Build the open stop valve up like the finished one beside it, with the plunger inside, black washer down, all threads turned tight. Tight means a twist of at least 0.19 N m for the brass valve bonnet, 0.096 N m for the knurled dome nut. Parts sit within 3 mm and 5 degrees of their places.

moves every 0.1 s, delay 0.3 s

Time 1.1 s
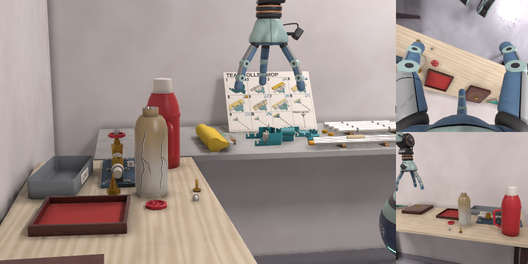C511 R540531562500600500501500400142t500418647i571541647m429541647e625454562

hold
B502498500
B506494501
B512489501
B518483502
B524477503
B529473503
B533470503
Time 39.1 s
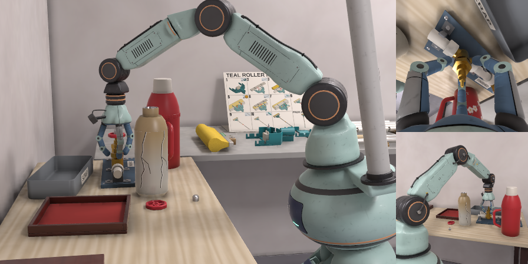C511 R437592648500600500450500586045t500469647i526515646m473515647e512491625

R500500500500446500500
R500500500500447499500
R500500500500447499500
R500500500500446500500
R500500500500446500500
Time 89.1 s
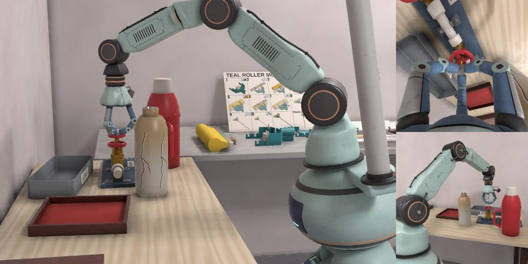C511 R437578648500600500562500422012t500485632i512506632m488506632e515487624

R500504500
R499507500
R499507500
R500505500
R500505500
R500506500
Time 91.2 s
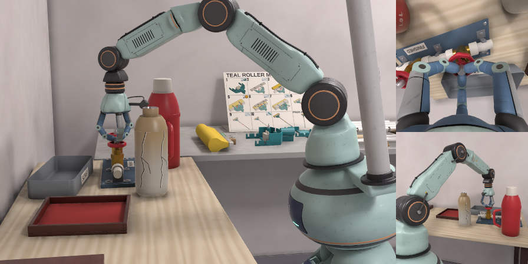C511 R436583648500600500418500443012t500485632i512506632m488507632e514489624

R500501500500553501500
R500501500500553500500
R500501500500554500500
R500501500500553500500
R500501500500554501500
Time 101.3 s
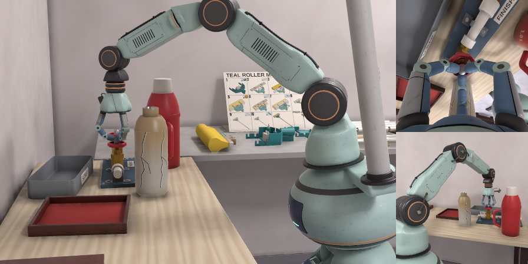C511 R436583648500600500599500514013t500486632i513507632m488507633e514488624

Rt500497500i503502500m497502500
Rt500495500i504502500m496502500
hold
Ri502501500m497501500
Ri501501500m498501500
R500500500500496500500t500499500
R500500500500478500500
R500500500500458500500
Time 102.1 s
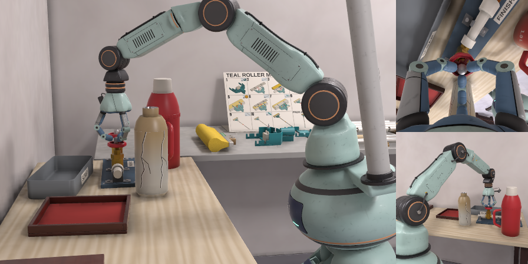C511 R437583648500600500599500514022t500481632i517509632m484509632e514488624

R500500500500448500500
R500500500500447500500i500501500
R500500500500446500500
R500500500500446500500
R500500500500446500500
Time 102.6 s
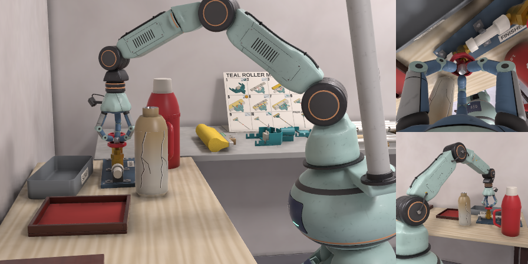C511 R437583648500600500565500576023t500480632i517510632m483510633e514488624

R500500501500446500500
R500500501500447500500
R500500500500447500500
R500500500500447500500
R500500500500446500500
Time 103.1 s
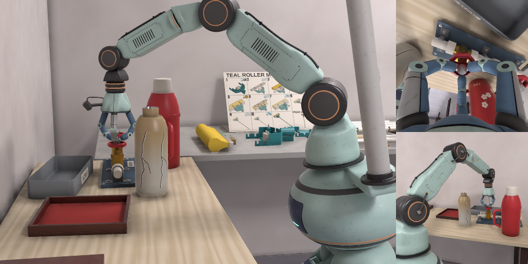C511 R437583648500600500479500598024t500480632i517510632m483510633e514488624

R500500500500446499500
R500500500500447499500
R500500500500447500500
R500500500500446500500
R500500500500447500500
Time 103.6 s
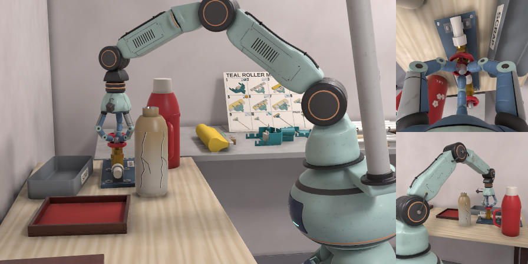C511 R436583648500600500403500525024t500480632i517510632m483510633e514488624

R500501500500447500500
R500500500500446500500
R500500500500446500500
R500500500500447500500
R500500500500447500500
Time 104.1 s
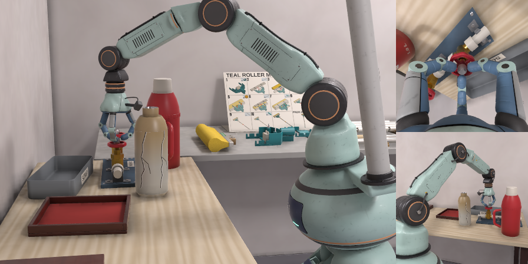C511 R437583648500600500427500431024t500480632i517510632m483510633e514488624

R500500500500447500500
R500500500500447500500
R500500500500447500500
R500500500500450500500
R500500500501469500500
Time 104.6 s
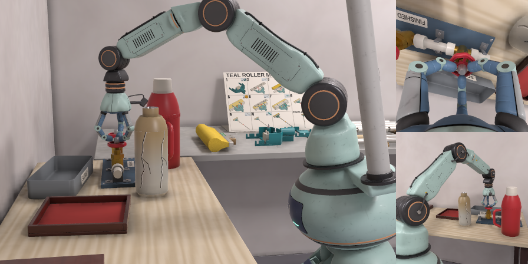C511 R437583648500600500519500402024t500480632i517510632m483510633e514488624

R500500500501489500500
R500500499500498500500
hold
R500500500
Rt500505500i496497500m504498500
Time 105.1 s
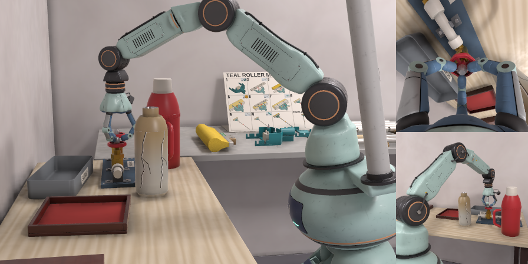C511 R437583648500600500562500421024t500480632i517510632m483510633e514488624

hold
Rm504498500
Rt500504500i496498500m504497500
Rt500504500i496498500m504497500
Rt500500499i499499499m502499499
Rt500502497i496497496m505497495
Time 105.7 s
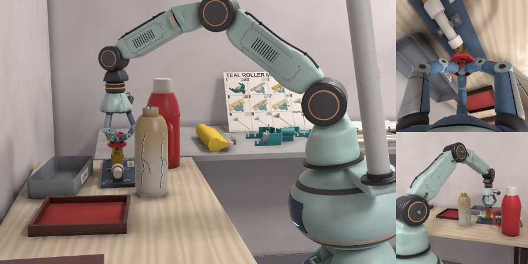C511 R437583648500600500562500422014t500486633i513507633m487508633e514488624

Rt500504496i492496494m508495493
R500500500500504500500t500505496i492495494m508495493
R500500501500522500500t500505497i492496495m508496495
R500500501500542500500
R500500500500551500500
R500500500500554500500
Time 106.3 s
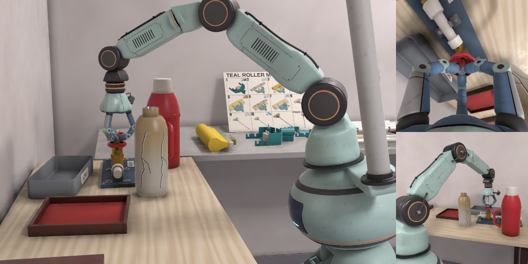C511 R437583648500600500550500413012t500486631i512507632m488507632e514488624

R500500500500553500500m507495495
R500500500500554500500
R500500500500554500500
R500500500500553500500
R500500500500553500500
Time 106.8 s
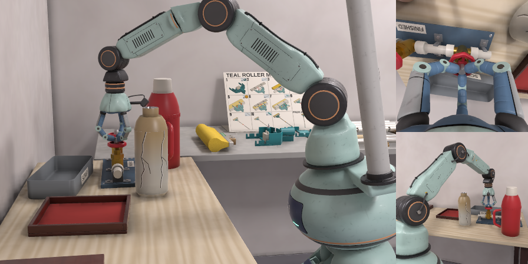C511 R436583648500600500455500411012t500486631i512507632m488507632e514488624

R500500500500553500500
R500500500500553500500
R500500500500554500500
R500500500500554500500
R500500500500553501500
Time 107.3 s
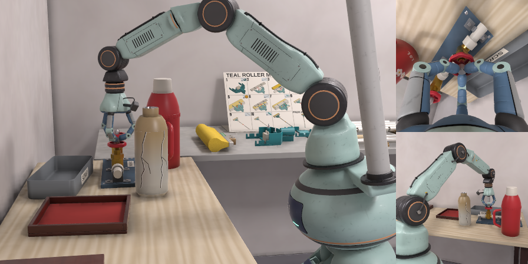C511 R436583648500600500400500500012t500486631i512507632m488507632e514489624

R500500500500553501500
R500500500500553500500
R500500500500553500500
R500500500500554500500
R500500500500554500500
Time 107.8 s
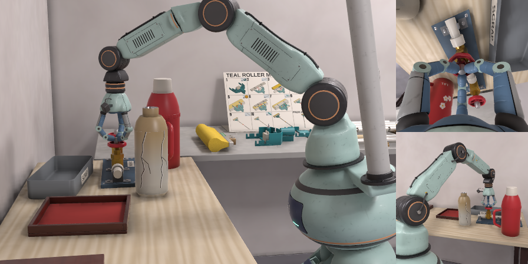C511 R436583648500600500438500578012t500486631i512507632m488507632e514488624

R500500500500553500500
R500500500501553500500
R500500500501553500500
R500500500500553500500
R500500500500553500500
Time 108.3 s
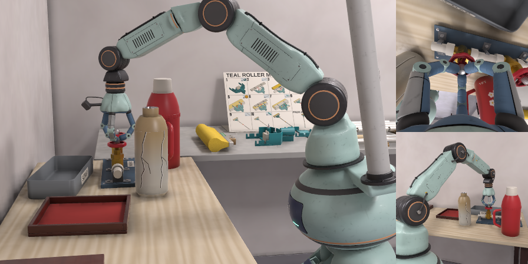C511 R437583648500600500543500590012t500486631i512507632m488507632e514488624

R500500500500554500500
R500500500500550500500
R500500500500532500500
R499500500500511500500
hold
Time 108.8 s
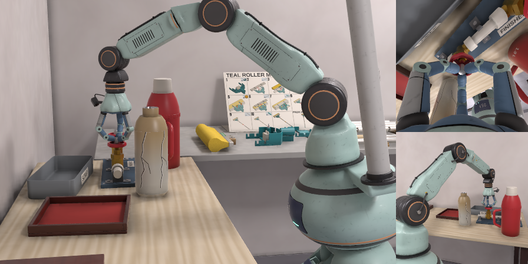C511 R437583648500600500598500519012t500486631i512507632m488507632e514488624

Rt500504498i492495494
Rt500503498i494496495m506496496
Rt500501500i498499499m502499499
Rt500499500i501501500m499501500
Rt500497500i503502500m497502500
Rt500495500i504502500m496502500
hold
Rt500498500
Rt500499500
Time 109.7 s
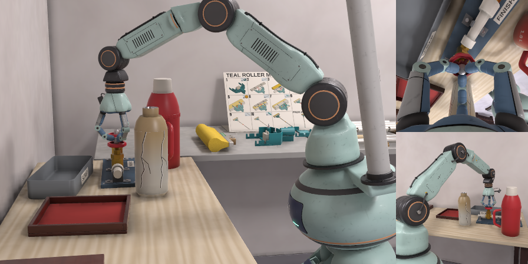C511 R436583648500600500599500514018t500483632i514509632m485509632e514489624

R501500500500497500500t500499501i501501500m499500500
R501500500500478500500
R500500500500457500500
R500500500500448500500
R500500500500448500500
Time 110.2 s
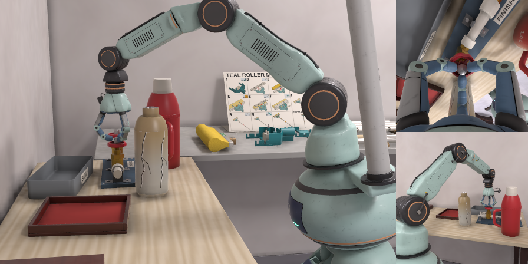C511 R437583648500600500596500528023t500480632i517510632m483510632e514488624

R500500500500447500500
R500500500500446500500
R500500500500446500500
R500500500500447500500
R500500500500447500500
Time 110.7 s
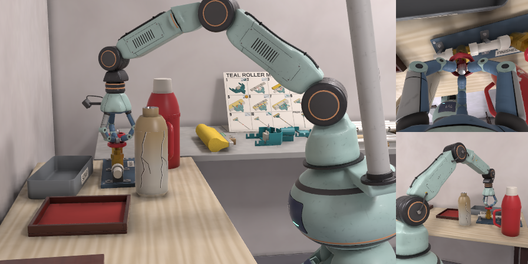C511 R437583648500600500529500596023t500480633i517510632m483510632e514488624

R499500500500446500500
R499500500500446499500
R500500500500447499500
R500500500499447500500
R500500500499446500500
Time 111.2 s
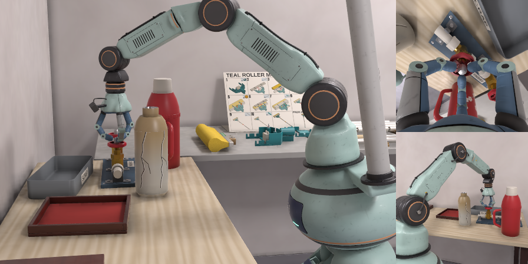C511 R436583648500600500434500575023t500480633i517510632m483510632e514488624

R500500500500446500500
R500500500500447500500
R500500500500446500500
R500500500500447500500
R501500500500447500500
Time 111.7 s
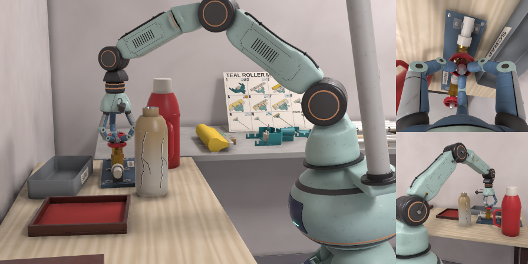C511 R436583648500600500400500495023t500480633i517510632m483510632e514488624

R500500500500446500500
R500500500501447500500
R500500500501446500500
R500500500500447500500
R500500500500447499500
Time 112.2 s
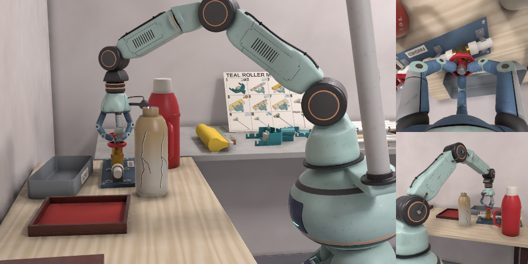C511 R436583648500600500460500409023t500480633i517510632m483510632e514488624

R500500500500446500500
R500500500500449500500
R500500500500469500500
R500500500500489500500
hold
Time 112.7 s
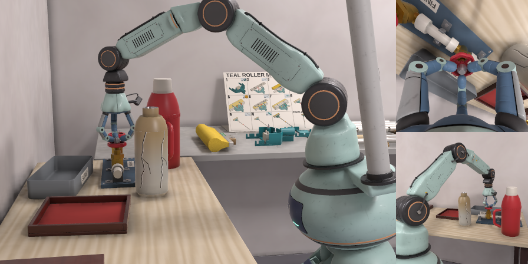C511 R437583648500600500554500416023t500480633i517510632m483510632e514488624

hold
Rt500505500i496497500m504498500
hold
Rt500505500m504498500
Rt500504500i496498500m504498500
Rt500499500i496498500m504498500
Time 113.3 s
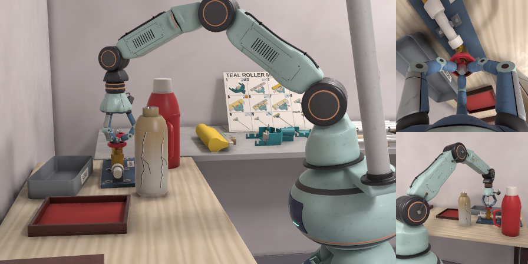C511 R437583648500600500562500422019t500483633i515509632m484509633e514488624

Rt500500499i499500500m501500500
Rt500503498i497498497m504498497
Rt500506496i494496494m507496494
R500501500500504500500t500507496i492495494m509495493
R500500500500522500500
R500500500500542500500
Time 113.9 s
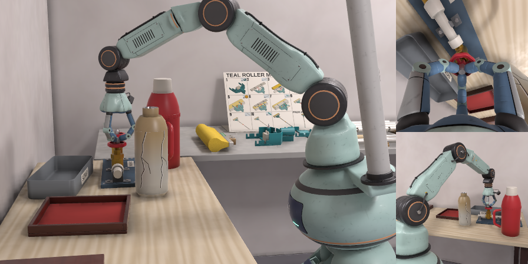C511 R436583648500600500561500421012t500486632i512507632m488507632e514488624

R500500500500551500500t500505497i493496495m507495495
R500500500500553500500i492496495m508495494
R500500500500553500500
R500500500500553500500
R500500500500553500500
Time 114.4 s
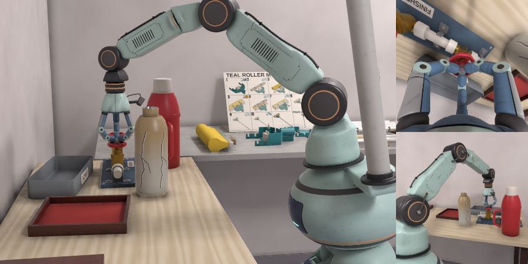C511 R436583648500600500494500400012t500486632i512507632m488507632e514488624

R500500500500554500500
R500500500500553500500
R500500500500553500500
R500500500500554500500
R500500500500553500500
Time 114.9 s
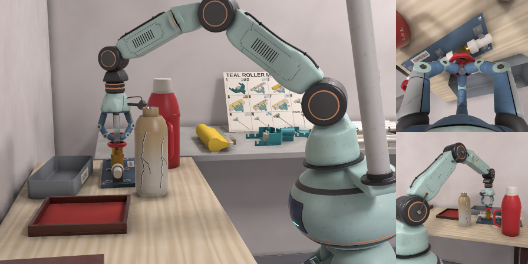C511 R437583648500600500413500451012t500486632i512507632m488507632e514489624

R500500500500554500500
R500500500501554500500
R500500500501554500500
R500500500500553501500
R500500500500554501500
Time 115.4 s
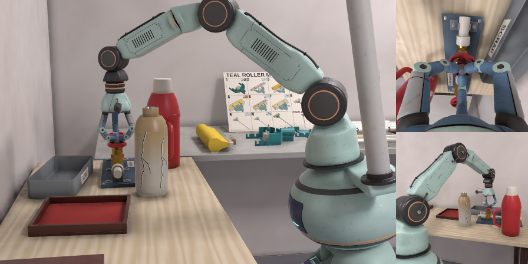C511 R437583648501600500413501549012t500486632i512507632m488507632e514489624

R500500500500554500500
R500500500500554500500
R500500500500553500500
R500500500500553500500
R500500500500553500500
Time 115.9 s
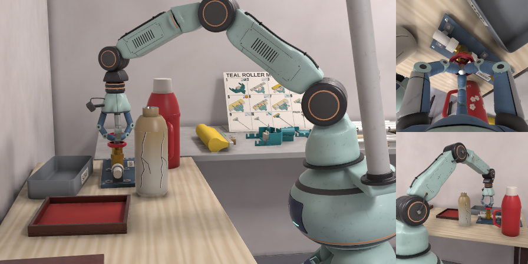C511 R437583648500600500494500600012t500486632i512507632m488507632e514488624

R500500500501554500500
R500500500501554500500
R500500500500554500500
R500500500500550500500
R500500500500531500500
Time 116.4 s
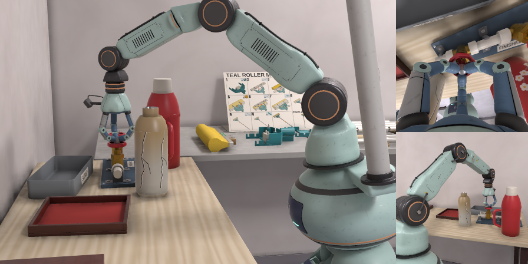C511 R436583648500600500581500558012t500486632i512507632m488507632e514488624

hold
Rt500504498i493496495m506495495
R500500500500500500500t500503499i494497496m505496496
hold
Rt500502499i496498497m504497497
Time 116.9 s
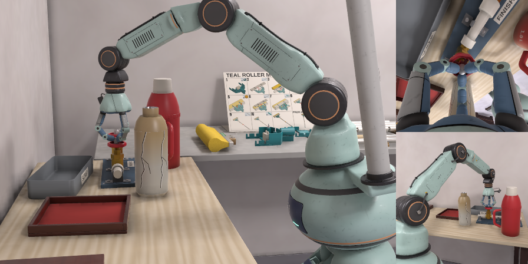C511 R436583648500600500599500514012t500486632i512507632m488507632e514488624

Rt500501499i498499499m501499499
Rt500499500i501501500m499501500
Rt500497500i503502500m497502500
Rt500495500i504502500m496503500
hold
Ri502501500
Ri502501500
R500500500500496500500m499500500
R500500500500478500500
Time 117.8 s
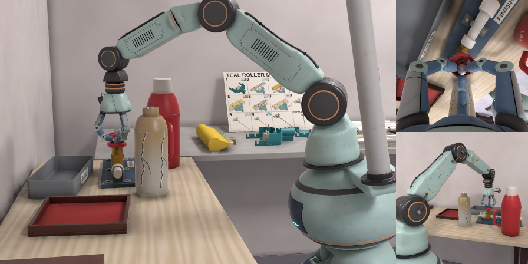C511 R436583648500600500599500514022t500481632i516509632m484510632e514488624

R500500500500458500500
R500500500500448500500
R500500500500447500500
R500500500500447500500
R500500500500446500500
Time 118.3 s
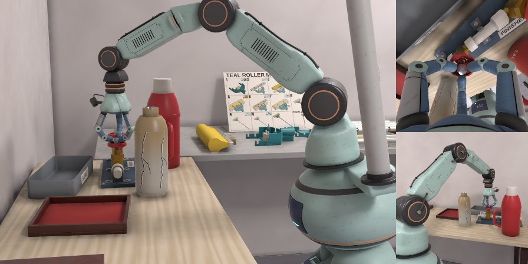C511 R436583648500600500572500570023t500480632i517510632m483510632e514488624

R500500500500447500500
R500500500500448500500
R500500500500447500500
R500500501500446500500
R500500501500446499500
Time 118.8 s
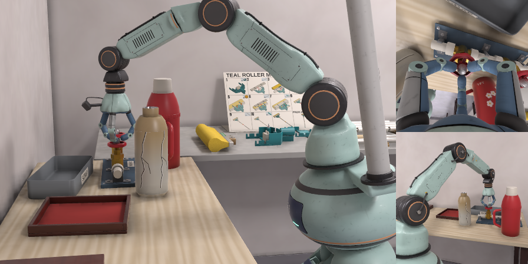C511 R437583648500600500480500598023t500480632i517510632m483510632e514488624

R500500500500446499500
R499500499499447500500
R500500500499447500500
R500500500500447500500
R500500500500447500500
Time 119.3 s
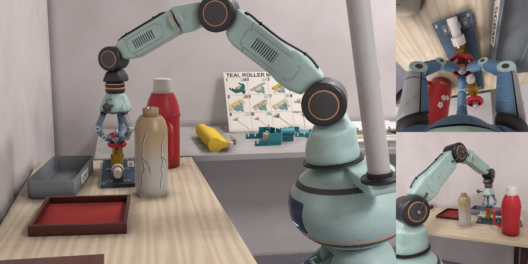C511 R436583648500600500410500544023t500480632i517510632m483510632e514488624

R500500500500447500500
R500501500500447500500
R500500500500446500500
R500500500500447500500
R500500500501447500500
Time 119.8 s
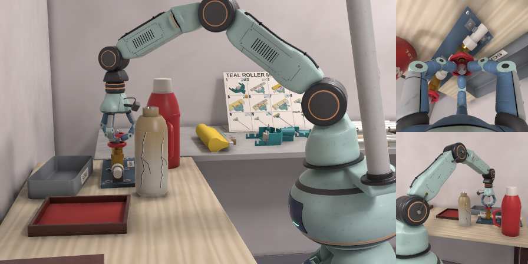C511 R436583648500600500415500447023t500480632i517510632m483510632e514488624

R500500500501446500500
R500500500500446500500
R500500500500447499500
R500500500500446499500
R500500500500450500500
